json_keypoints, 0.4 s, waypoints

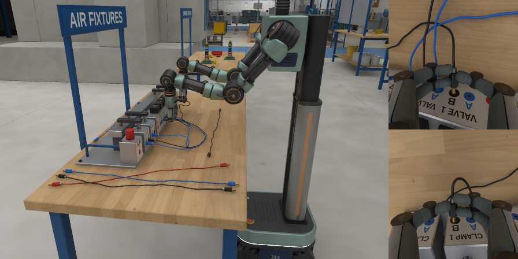R 565 -183 63, 0 0 -100, 7 100 0, 4, tips 0 -12 129, 12 8 131, -12 11 131. L 580 122 55, -1 -24 -97, 4 97 -24, 5, tips 0 12 130, 12 -9 130, -12 -10 131. Base. Camera 300 1592 584, 11 -92 -37, -99 -11 -1
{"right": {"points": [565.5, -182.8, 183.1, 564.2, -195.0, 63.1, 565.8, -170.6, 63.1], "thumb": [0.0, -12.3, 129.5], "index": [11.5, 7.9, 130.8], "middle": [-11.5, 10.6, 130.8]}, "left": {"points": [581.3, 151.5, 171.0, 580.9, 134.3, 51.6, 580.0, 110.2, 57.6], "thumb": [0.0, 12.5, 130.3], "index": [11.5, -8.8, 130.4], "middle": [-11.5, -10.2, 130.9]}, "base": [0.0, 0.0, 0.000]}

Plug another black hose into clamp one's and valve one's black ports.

{"right": {"points": [573.1, -181.0, 155.1, 572.7, -191.0, 35.1, 573.6, -171.0, 35.1], "thumb": [0.0, 12.5, 108.2], "index": [11.5, -13.1, 115.4], "middle": [-11.5, -12.4, 115.2]}, "left": {"points": [587.5, 151.1, 152.1, 586.9, 131.2, 33.4, 586.1, 111.8, 38.3], "thumb": [0.0, -11.3, 108.3], "index": [11.5, 10.3, 117.4], "middle": [-11.5, 11.8, 114.9]}, "base": [-0.1, 0.2, 0.000]}
